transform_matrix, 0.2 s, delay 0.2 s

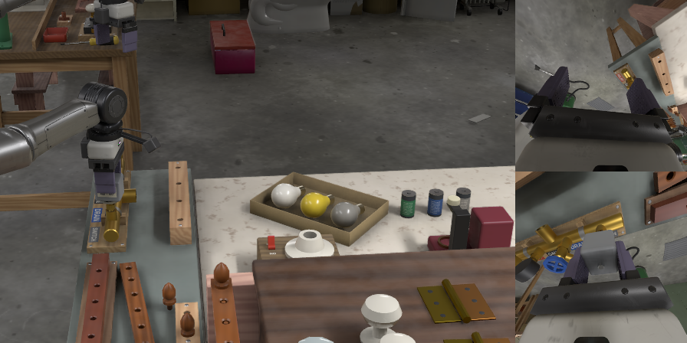R 444 -337 139, 0 0 -100, -17 -99 0, 44. L 445 150 283, 0 -2 -100, 67 -74 2, 94. Base. Camera 588 -1935 927, 9 90 -44, 100 -10 0
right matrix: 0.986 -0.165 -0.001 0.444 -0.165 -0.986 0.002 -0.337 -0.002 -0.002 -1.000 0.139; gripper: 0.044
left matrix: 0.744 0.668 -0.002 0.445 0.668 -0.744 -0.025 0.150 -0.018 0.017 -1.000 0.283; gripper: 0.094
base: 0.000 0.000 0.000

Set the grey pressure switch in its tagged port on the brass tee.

right matrix: 0.447 -0.894 0.001 0.444 -0.894 -0.447 0.002 -0.337 -0.002 -0.001 -1.000 0.139; gripper: 0.033
